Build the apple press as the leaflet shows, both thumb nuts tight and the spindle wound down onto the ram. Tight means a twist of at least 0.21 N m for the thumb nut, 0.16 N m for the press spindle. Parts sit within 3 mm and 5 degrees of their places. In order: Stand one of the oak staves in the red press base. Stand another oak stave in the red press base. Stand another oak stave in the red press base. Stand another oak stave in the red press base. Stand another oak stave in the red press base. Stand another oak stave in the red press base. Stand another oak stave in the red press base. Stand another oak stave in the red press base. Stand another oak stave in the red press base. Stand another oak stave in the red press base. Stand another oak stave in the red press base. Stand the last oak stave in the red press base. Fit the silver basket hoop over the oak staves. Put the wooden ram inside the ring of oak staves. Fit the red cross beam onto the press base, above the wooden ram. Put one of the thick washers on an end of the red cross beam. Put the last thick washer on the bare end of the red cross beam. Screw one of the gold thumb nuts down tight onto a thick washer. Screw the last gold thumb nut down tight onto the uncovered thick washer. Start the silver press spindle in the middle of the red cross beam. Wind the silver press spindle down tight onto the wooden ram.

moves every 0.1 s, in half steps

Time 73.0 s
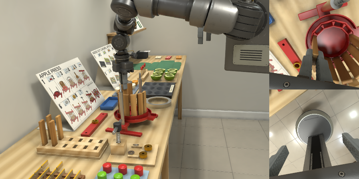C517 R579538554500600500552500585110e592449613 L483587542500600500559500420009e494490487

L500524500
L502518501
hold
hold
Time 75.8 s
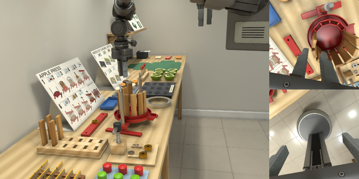C517 R579518554500600500552500585110e593430613 L484571542500600500559500420024e494473488

R500500500 B500500486
B500500478
L503498503 B500500470
B500500463
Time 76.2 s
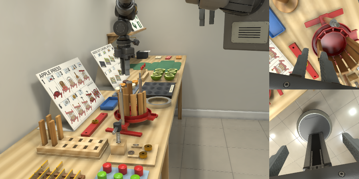C517 R582518557500600500557500582110e599430615 L486571551500600500555500416024e493473496

B500500456
R502500501 B500500450
B500500444
L501500503 B500500438
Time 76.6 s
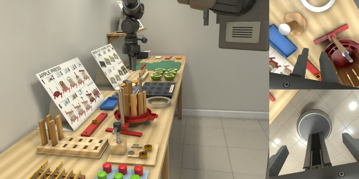C517 R592519565500600500570500571110e615430619 L496571574500600500540500408024e493473516

B500500432
B500500428
B500500425
B500500422
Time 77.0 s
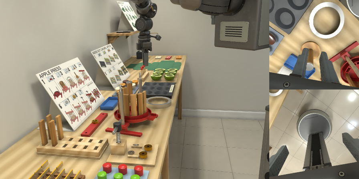C517 R604519571500600500582500557110e640430620 L511571599500600500522500402024e499473545

R503498499 B500500418
B500500417
L502498501 B500500415
B500500416
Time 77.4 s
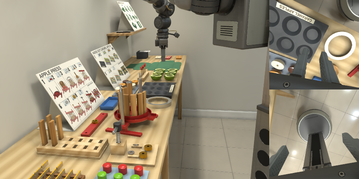C517 R624518576500600500595500532110e668430614 L542571629500600500494500400024e513473576

B500500415
B500500416
B500500417
L501500498 B500500421
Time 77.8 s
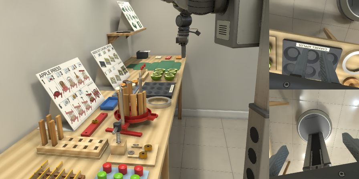C517 R642518576500600500600500507110e694430602 L576571647500600500470500405024e535473604

B500500424
B500500428
R498500499 B500500433
B500500438
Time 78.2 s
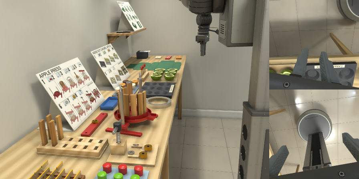C517 R655518573500600500599500489110e714430586 L603571655500600500452500412024e559473622

B500500443
L498498499 B500500449
B500500455
L498500499 B500500463
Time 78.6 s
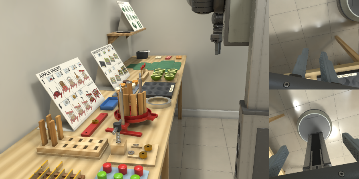C517 R665518568500600500596500473110e725430572 L627571657500600500439500421024e578473632

B500500470
L496500500 B500500477
R497500501 B500500485
R497500501 L496500500 B500500493
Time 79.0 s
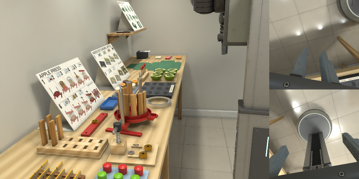C517 R670518566500600500594500466110e730430565 L638571657500600500433500425024e587473636

B494500498
B480500500
B465500501
B458500501
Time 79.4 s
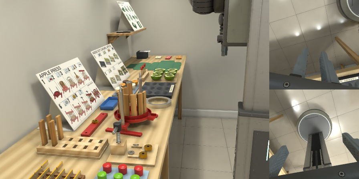C517 R667519558500600499594500466110e727430557 L635572649500600499433499425024e584473629

B461500501
B474500500
B489500501
B499500507
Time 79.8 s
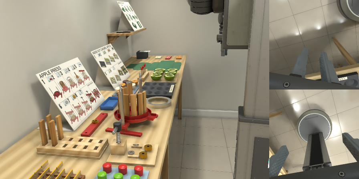C517 R662518546500600501594500466110e723430546 L631570637501600501433501425024e580473618

B502500517
B501500528
L493492491 B500500539
R490496487 B499500548
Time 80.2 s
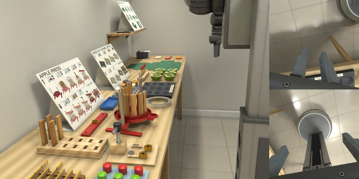C517 R657518551500600500597500475110e719430554 L617571639500600500441500420024e571473614

L494498498 B500500556
B500500562
B501500568
B500500573
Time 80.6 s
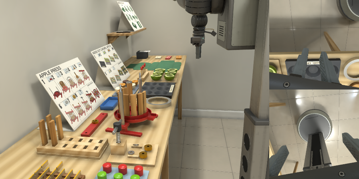C517 R644519557500600500600500494110e705430570 L588572636500600500457500410024e548473602

L498496495 B500500577
B500500581
R497498497 L497498497 B500500581
B500500581
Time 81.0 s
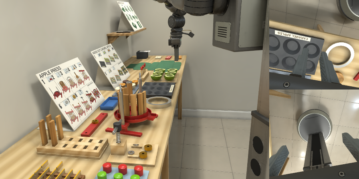C517 R627518558500600500598500518110e683430587 L553571621500600500480500402024e523473581

B500500580
B500500578
L501498498 B500500574
B500500568
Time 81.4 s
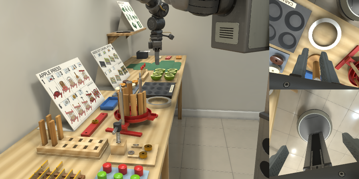C517 R610518557500600500592500540110e658430597 L525571602500600500502500400024e504473555

B500500562
R504500502 B500500554
L503500503 B500500547
B500500537
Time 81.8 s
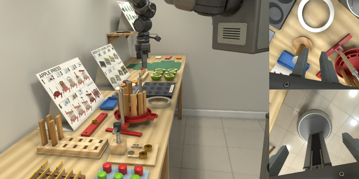C517 R600518554500600500585500553110e640430601 L508571585500600500518500402024e494473534

B500500527
L504498502 B500500517
R504500502
hold
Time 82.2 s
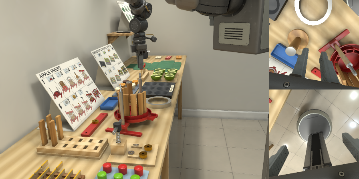C517 R597518553500600500582500557110e633430602 L504571580500600500522500402024e492473526

hold
hold
hold
hold
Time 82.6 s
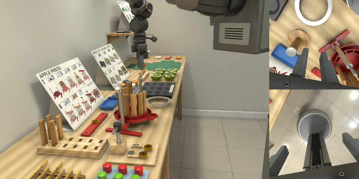C517 R597518553500600500582500557110e633430602 L505571581500600500522500402024e492473527

L482504477500492500500
L461508455500484500500
L441514434500478500500
L432516421500474500500
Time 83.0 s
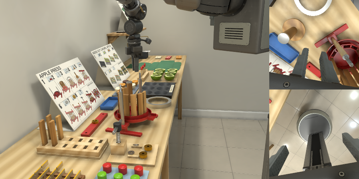C517 R598518553500600500582500557110e633430602 L498573573500600500531500405024e486474519

L430516416500474500500
L429516417500472500500
L431516418500472500500
L429516417500472500500
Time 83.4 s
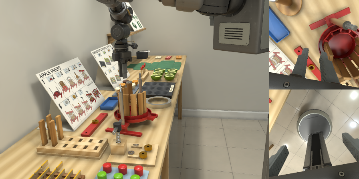C517 R597518553500600500582500557110e633430602 L481576554500600501551500414024e476477502

L429516417500472500500
L427516417500472500500e471524416
L429516417498472499500e475524415
L429516417498472499500e482520425
